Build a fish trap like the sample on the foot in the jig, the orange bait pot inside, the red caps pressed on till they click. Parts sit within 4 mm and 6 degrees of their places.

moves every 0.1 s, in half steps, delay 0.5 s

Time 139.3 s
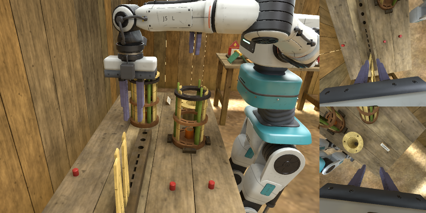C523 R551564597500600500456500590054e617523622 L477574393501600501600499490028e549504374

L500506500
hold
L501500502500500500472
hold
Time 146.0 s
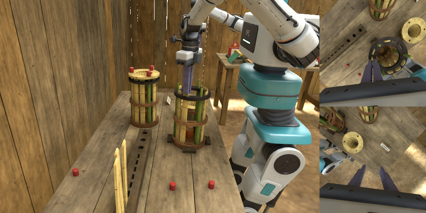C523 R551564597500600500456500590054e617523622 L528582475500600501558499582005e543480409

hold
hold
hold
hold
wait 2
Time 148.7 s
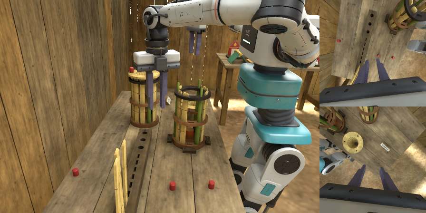C523 R551564597500600500456500590054e617523622 L493572412501600501597499525028e555498371

L458514429498524501500
L473528458500514503500e486510511
L488540484e494510502
L496540498
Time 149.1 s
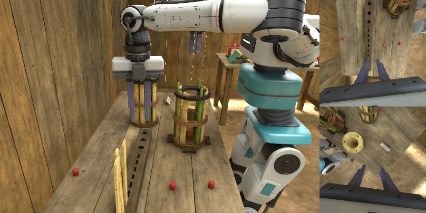C523 R551564597500600500456500590054e617523622 L483572394501600501600499505028e553502371

L498534501
L498518501
hold
hold
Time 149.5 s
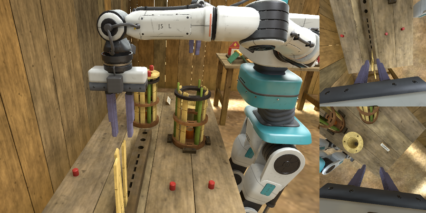C523 R551564597500600500456500590054e617523622 L475577381501600501600499491028e550506373

L500498500500500500472
L500500500
hold
hold
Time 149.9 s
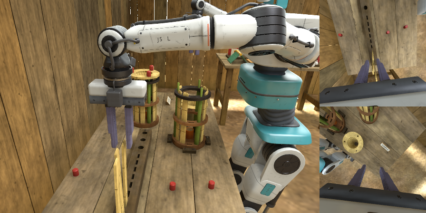C523 R551564597500600500456500590054e617523622 L475583381500600501600500491028e549508373

hold
hold
hold
hold
L500486500
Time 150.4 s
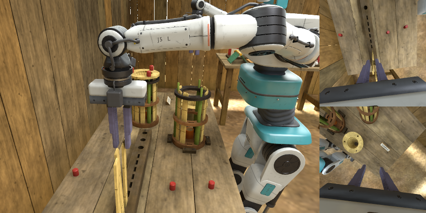C523 R551564597500600500456500590054e617523622 L475583381500600501600500491005e549508373

L500468500
L500440500
L502422503500502500500
L512414519500508500500e509462505
L525420539499516498500e515458503
L537428557499520498500
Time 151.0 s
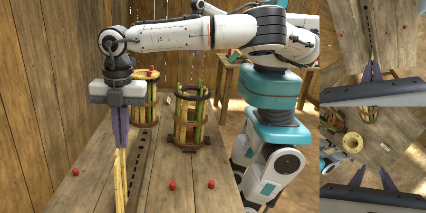C523 R551564597500600500456500590054e617523622 L475581381500600501600500491005e550507373

L547438570500522500500
L552446576500522500500
L554450580502522499500
L552452581502522499500e512472506
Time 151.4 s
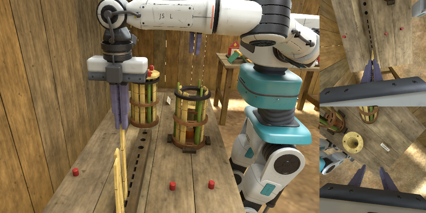C523 R551564597500600500456500590054e617523622 L478562385500600500599500485005e552499374

L552452581502520499500e510468510
L552452581500520497500e505472514
L554452582500522497500e502472519
L552452581502522499500e502470522
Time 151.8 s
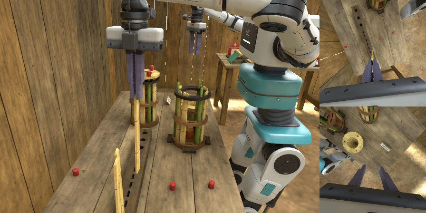C523 R551564597500600500456500590054e617523622 L487551399499600500596500471005e557494372

L552450581502522499500e501468524
L552452581502522499500e499468531
L552452581502522499500e497468535
L552452581502520499500e498466540
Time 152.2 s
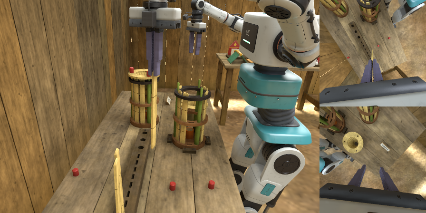C523 R551564597500600500456500590054e617523622 L500539419500600500589500454005e558487375

L552452581502520499500e497464542
L549454583502522499500e495466549
L546458586502522499500e494468558
L538466592500522500500e491470567
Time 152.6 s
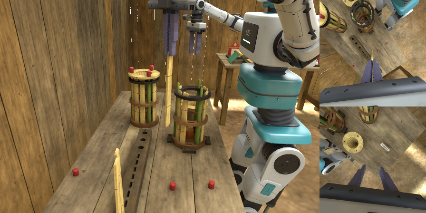C523 R551564597500600500456500590054e617523622 L511528437500600500580500440005e558480381

L530474598500522500500e487472575
L524484603502520499500e484480581
L516492606502520499500e483488586
L509496607500522500500e485492592
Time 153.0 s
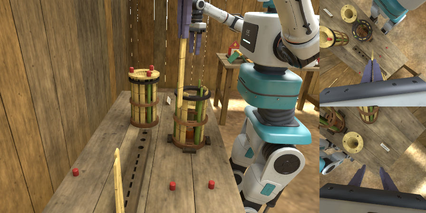C523 R551564597500600500456500590054e617523622 L522518455501600500569500428005e557472392

L506500606501522502500e488498595
L505506602503520500500e491504590
L504510590503518500500e495508582
L504516560501512502500
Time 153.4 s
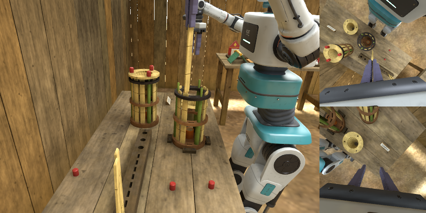C523 R551564597500600500456499590054e617523622 L528514477501600500557499418005e554468411

L502522529
L499514508
L498504501502500499500
L500500500
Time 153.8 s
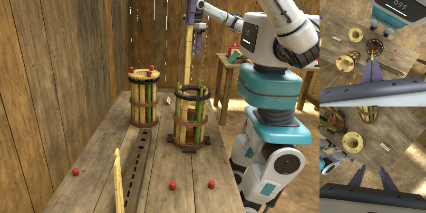C523 R551564597500600500456500590054e617523622 L529515499501600500544499410005e552468431

hold
hold
hold
hold
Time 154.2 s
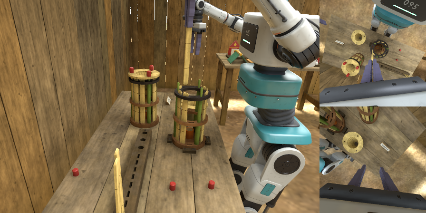C523 R551564597500600500456500590054e617523622 L529518503501600500542500409005e551469434

L500510500
L502520499
L500526500
L500532500
L500550500e490510490
L500580500e483516491
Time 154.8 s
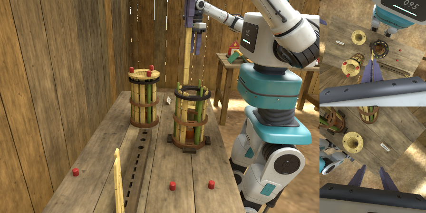C523 R551564597500600500456500590054e617523622 L529518503501600500542500409005e551470433

L499598498e477524490
L500612497496500498500e472530494
L501606494e474530500
L500586497e480526503
